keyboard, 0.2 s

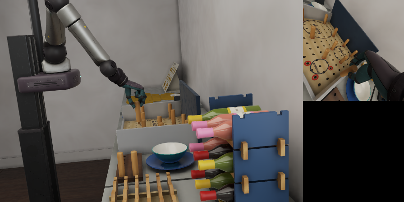R -95 308 1515, 9 99 5, 86 -10 50, 18, tips 15 30 124, 24 62 125, 6 63 125, -10 42 56, -22 42 51. Base. Camera 556, -2 19 98, 100 8 0

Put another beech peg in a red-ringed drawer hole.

> d8 f28 w32 q6 x15
